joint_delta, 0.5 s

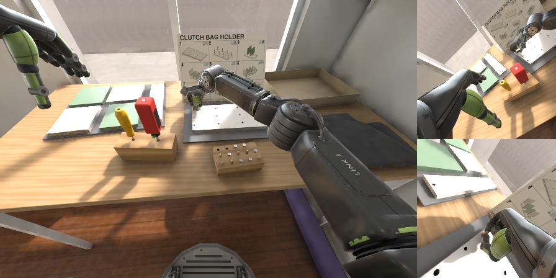R joints 85 -2 -83 39 77 -49 6, 683 67 32, 6 5 -100, 81 58 8, 0, tips 18 37 106, 19 54 108, 7 45 65, -10 42 58, -22 41 52. L joints 139 67 -92 116 98 -96 50, 382 281 306, 0 0 -100, -100 0 0, 96, tips 15 12 123, 21 -106 124, 4 -106 125, -13 -107 122, -28 -104 102. Torso joints 287. Base. Head 0 47. Camera 101 2 455, 68 0 -73, 0 -100 0

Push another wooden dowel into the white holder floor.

R480492500482496515487501t503524483i505478482m500500499r500501498l500500499 L498499499497499502498500 B500500500 E499500
